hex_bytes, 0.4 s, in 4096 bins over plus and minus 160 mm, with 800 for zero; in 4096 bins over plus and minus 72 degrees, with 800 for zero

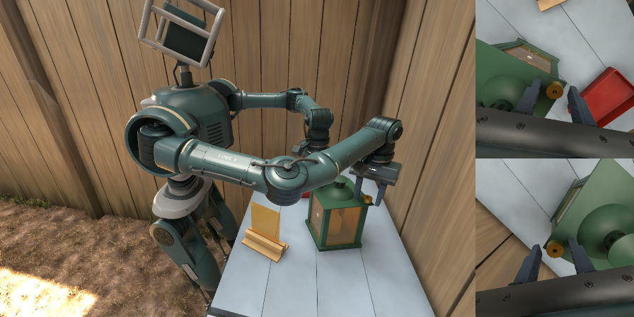R 349 421 535, 0 100 1, -75 0 66, 44. L 226 420 644, 0 100 1, -31 0 95, 44. Base. Camera 614, -3 45 89, 100 6 0

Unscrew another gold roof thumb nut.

7FD803805800800800F1C800800800800800800F2A800800800
